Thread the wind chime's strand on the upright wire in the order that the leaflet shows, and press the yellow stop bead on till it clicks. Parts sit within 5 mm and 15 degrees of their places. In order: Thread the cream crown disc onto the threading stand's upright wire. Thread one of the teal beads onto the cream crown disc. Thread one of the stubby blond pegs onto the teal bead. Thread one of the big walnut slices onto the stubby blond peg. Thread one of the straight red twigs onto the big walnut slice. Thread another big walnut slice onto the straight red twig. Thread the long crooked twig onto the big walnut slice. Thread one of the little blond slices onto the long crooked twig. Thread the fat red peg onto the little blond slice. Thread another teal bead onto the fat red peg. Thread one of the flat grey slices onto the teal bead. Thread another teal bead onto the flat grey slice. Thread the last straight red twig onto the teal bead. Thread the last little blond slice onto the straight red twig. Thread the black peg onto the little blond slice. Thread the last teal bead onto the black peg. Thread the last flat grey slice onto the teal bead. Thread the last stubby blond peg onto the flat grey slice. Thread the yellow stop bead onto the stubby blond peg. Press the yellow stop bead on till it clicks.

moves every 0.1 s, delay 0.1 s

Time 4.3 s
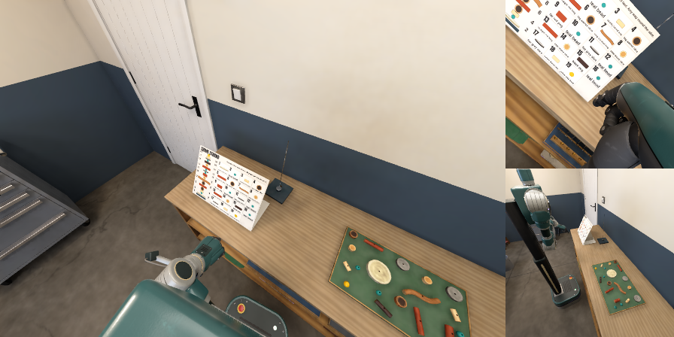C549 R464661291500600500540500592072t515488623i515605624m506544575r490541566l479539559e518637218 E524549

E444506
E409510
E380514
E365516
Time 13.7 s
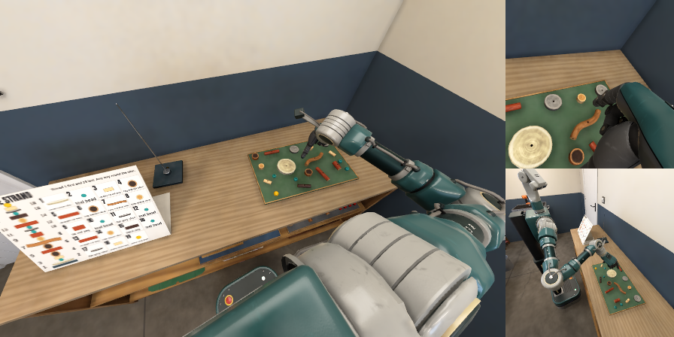C555 R555620363482598511551500586072t515488623i515606624m506544575r490541566l479539559e610584278 E472555

R485537508503490506500
R482543509503489507500e495515493
R481546510504488508500e493516495
R482547510504488508500e491519496
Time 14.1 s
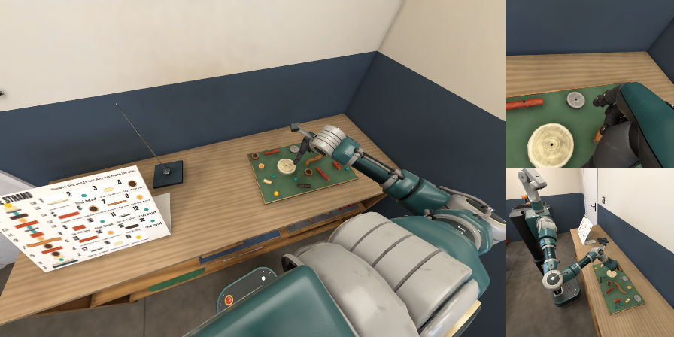C555 R548636367473596511539501592072t515488623i515606624m506544575r490541566l479539559e608589276 E472555

R485548508503491506500e489522497
R489546505503494504500e487522497
R493538501502497503500e489519496
R497527499e492515495
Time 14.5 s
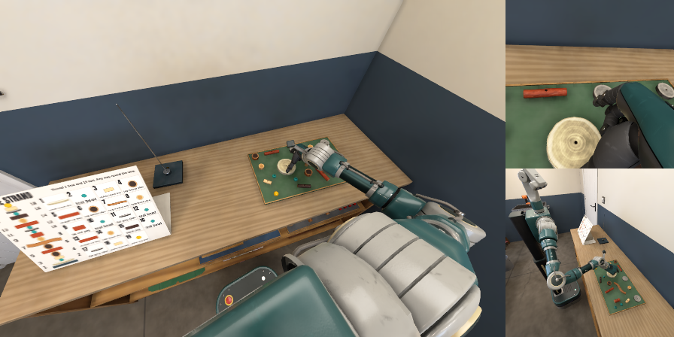C555 R543655370464593510528500596072t515488623i515606624m506544575r490541566l479539559e604597275 E472555

R499514499
R500505499
hold
hold
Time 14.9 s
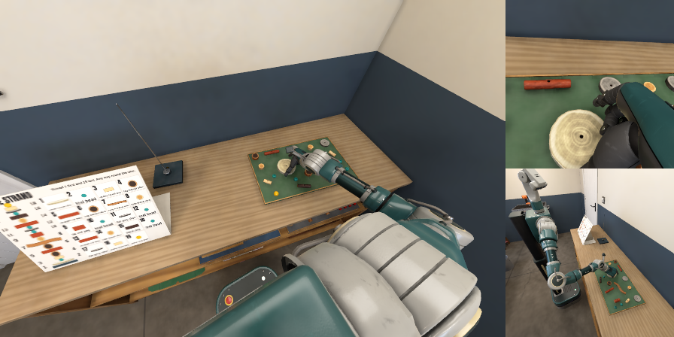C555 R543660370463592511527500596072t515488623i515606624m506544575r490541566l479539559e602601274 E472555

hold
hold
R500499499
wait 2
R500500499
R499502500
R498505501
R498505501
R499505501
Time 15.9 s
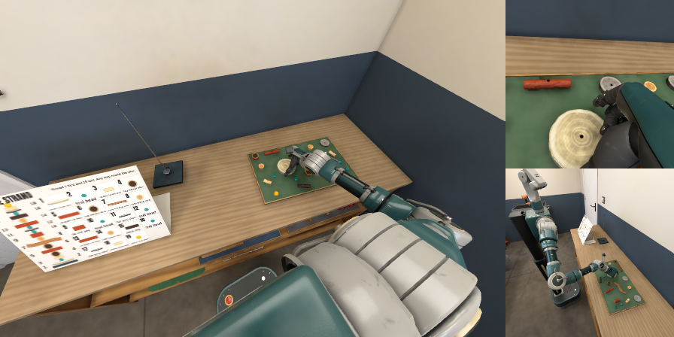C555 R542661371463592511527500596072t515488623i515606624m506544575r490541566l479539559e601602274 E472555

R499505500
R499505500
R499505500
R500505500
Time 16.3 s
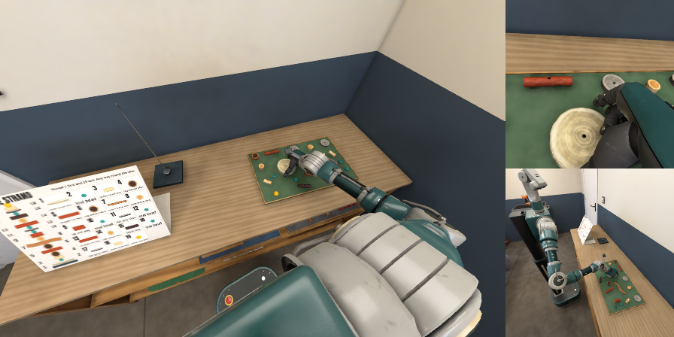C555 R542663371463592511527500596072t515488623i515606624m506544575r490541566l479539559e600603274 E472555

R500506499
R499505499
R499505499
R500505499
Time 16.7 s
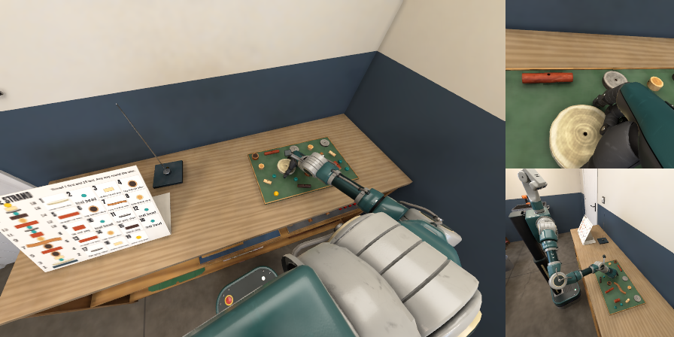C555 R542666372463592511527500596072t515488623i515606624m506544575r490541566l479539559e599605274 E472555

R500505498
R500499498
hold
Ri499500500
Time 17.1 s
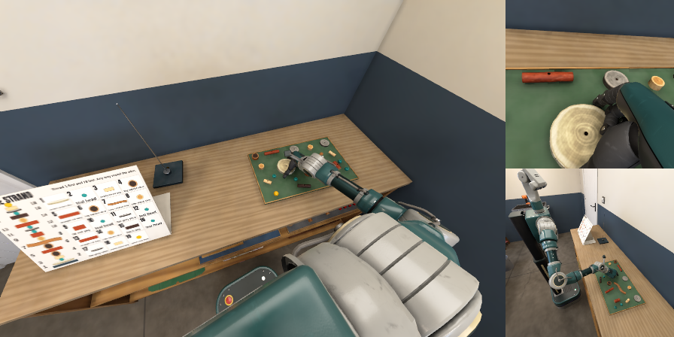C555 R542666372463592511527500596072t516488623i516606624m506544575r490541566l479539559e599605275 E472555

hold
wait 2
Rt500505501i500495501
hold
Ri500495501
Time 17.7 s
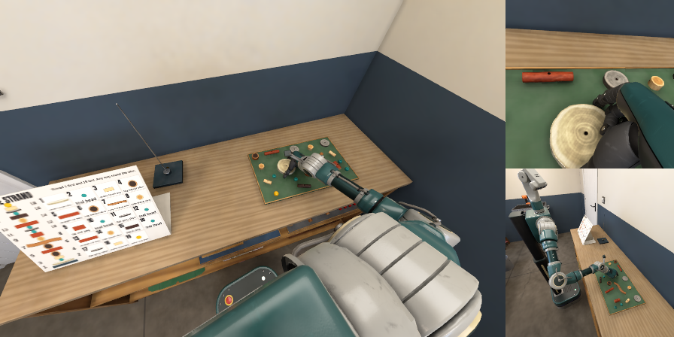C555 R542666372463592511527500596070t516489623i515604624m506544575r490541566l479539559e599605274 E472555

R500500499t499508501i500492501
Rt499508501i499490501
Rt499508501
Rt499507501i499492501
Rt499505501i500493501
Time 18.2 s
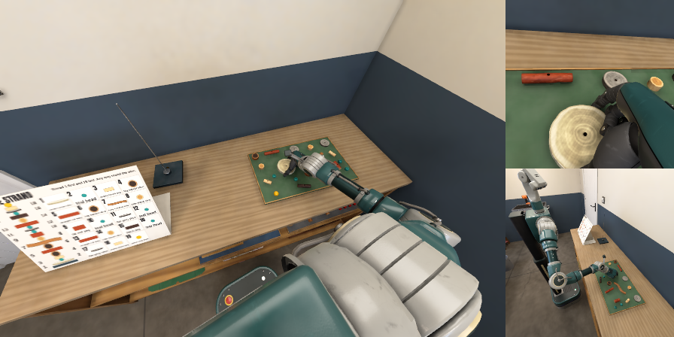C555 R542666372463592511527499596061t516495624i515597625m506544575r490541566l479539559e599605274 E472555

Rt500513502i501485502m500500497r500500498l500500498
Rt500522502i501477502r500500497l501500497
Rt500524501i501475501m500500497
Rm500500497r500500497l501501497
Rm500500497r500500497
Rm500500497l500500498
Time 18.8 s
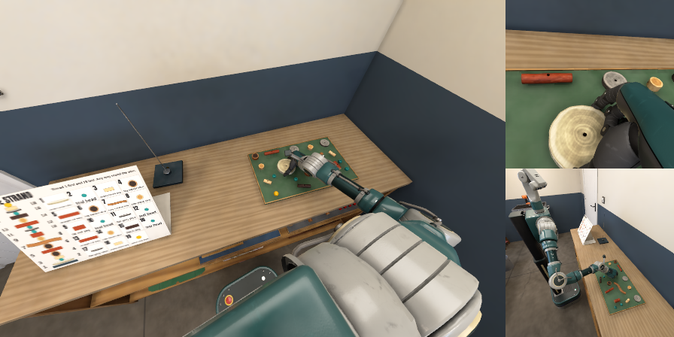C555 R542665372463592511527499596058t516496624i516596625m506544571r490540563l479539556e599605274 E472555

Rm500500497r500500497l500500498
R498493498
R498476498m500500497r500500497l500501498
R490460499500498500500
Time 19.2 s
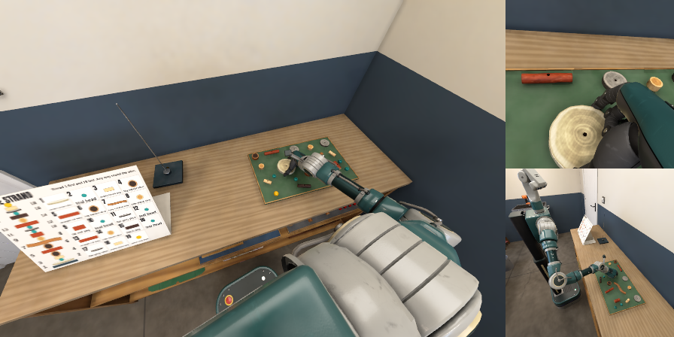C555 R542665372464593511528500596058t516497624i515595625m506544567r490540560l479540554e599604274 E472555

R477455498500495500500m500500497r499501498l500501498
R464457497500493500500
R457460497500492500500e495492524
R454462497500491500500m500501499r500501499l500501499e491495527
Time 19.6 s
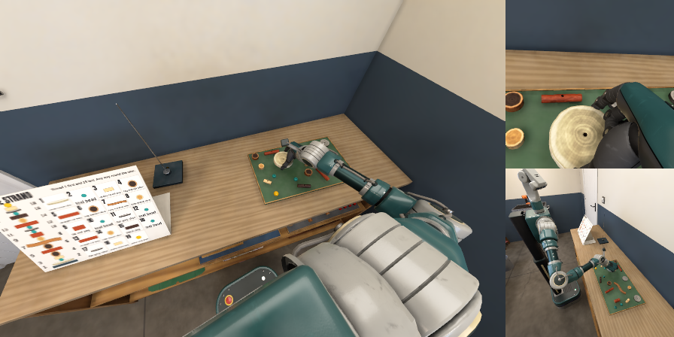C555 R534649371463592509522499598058t516497624i515595625m506544564r490541557l478541551e601599279 E472555

R454463497500491500500e487499528
R454463497500491500500e483503527
R454462497500491500500r500502499e478504528
R454462497500491500500e475505529
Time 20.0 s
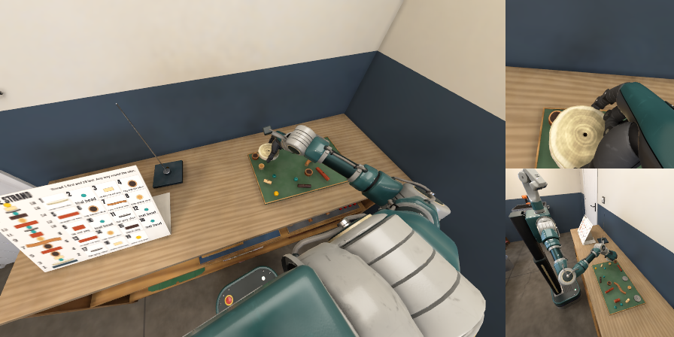C555 R516634370463593504510499599058t516497624i515595625m506545563r490542556l478542551e596599290 E472555

R454463496500491500500e471505530
R454463496500492501500e468505530
R454462497500492501500
R454463497500491500500
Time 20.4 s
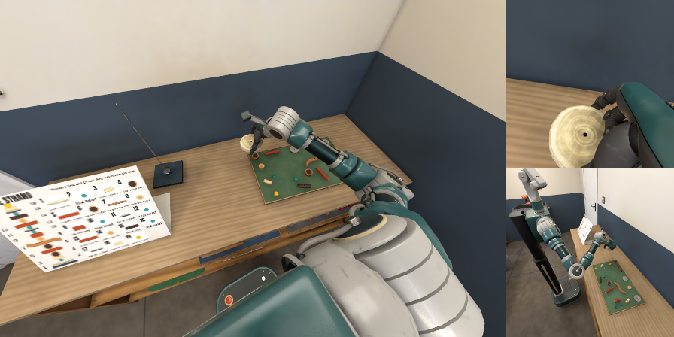C555 R498619368462593500498500600058t516497624i515595625m506545563r490543556l478542550e584601302 E472555

R454463497501491500500
R454463496501491500500
R454462497500492501500
R454462497500492501500
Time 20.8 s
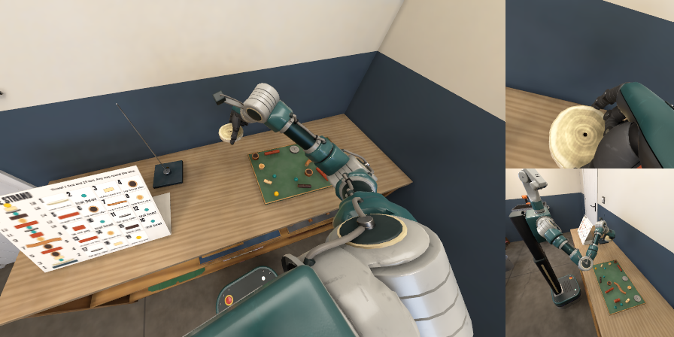C555 R479604367463593496486499599058t516497624i515595625m506545563r490543556l478542550e567601315 E472555

R454463496500492500500
R454463496500491500500
R454462497500491500500
R454462497501492501500
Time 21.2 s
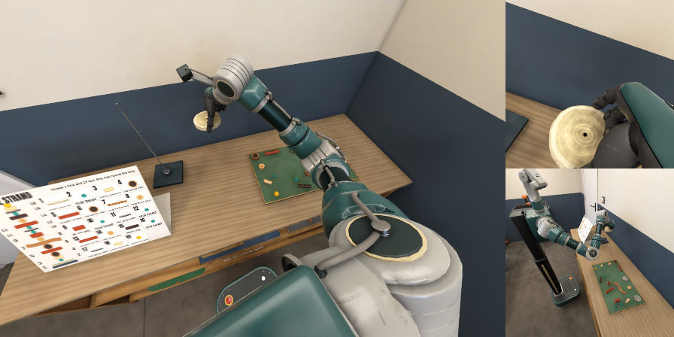C555 R461589366464593491474500597058t516497624i515595625m506545563r490543556l478542550e548595325 E472555

R454462496501492501500
R454462496501492501500
R454463496500491500500
R453464497500491500500
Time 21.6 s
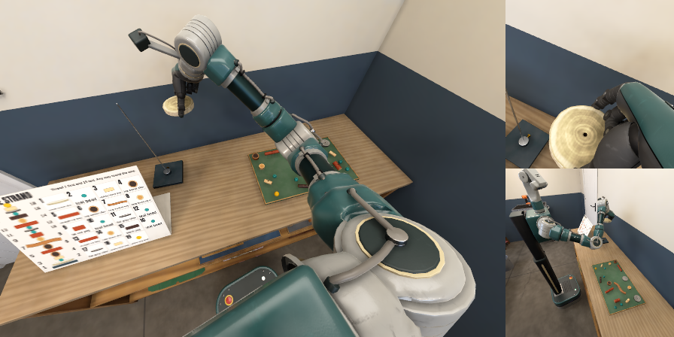C555 R442574365464592487463499593058t516497624i515595625m506545563r490543556l478542550e529584330 E472555

R452467499501490500500
R450474504501490501500
R447485510501492501500
R447497516500493501500
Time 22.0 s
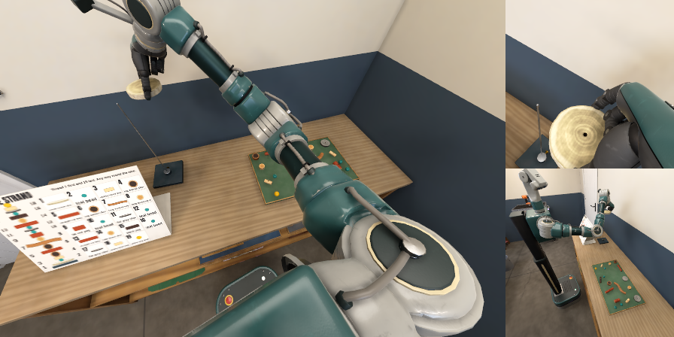C555 R423561365467593482450499586058t516497624i515595625m506545563r490543556l478542550e511570331 E472555

R448506520501493501500
R455512520501494501500e464468486
R466515515501496501500e473472488
R480513510e483483491
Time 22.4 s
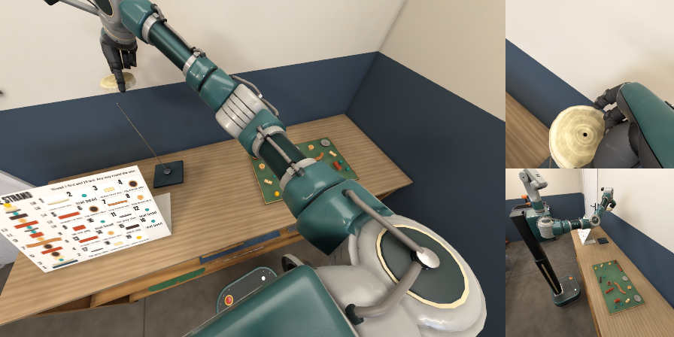C555 R402562372469592477441500580058t516497624i515595625m506545563r490543556l478542550e495558326 E472555

R492508504
R498503501
hold
hold
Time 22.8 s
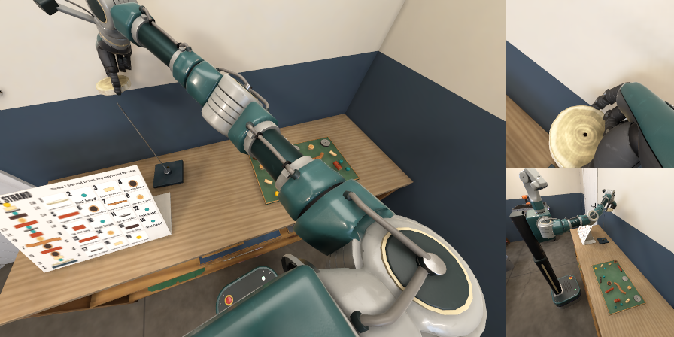C555 R397565375469592477439499580058t516497624i515595625m506545563r490543556l478542550e491553323 E472555

R503501489
R506502479
R509503473
R509502473
